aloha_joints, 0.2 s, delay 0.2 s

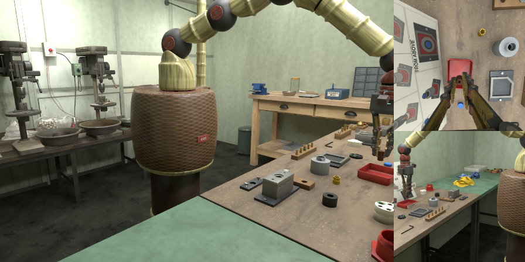R joints -22 64 -3 69 0 49 -72, 745 283 918, 1 0 -100, -100 -6 -1, 16. Torso joints 341. Base. Camera 963 -682 1174, -74 63 -23, 65 76 -1
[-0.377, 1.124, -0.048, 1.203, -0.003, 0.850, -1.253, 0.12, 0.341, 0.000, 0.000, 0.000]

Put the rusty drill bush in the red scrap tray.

[-0.377, 1.178, -0.028, 1.170, -0.003, 0.809, -1.253, 0.06, 0.341, 0.000, 0.000, 0.000]
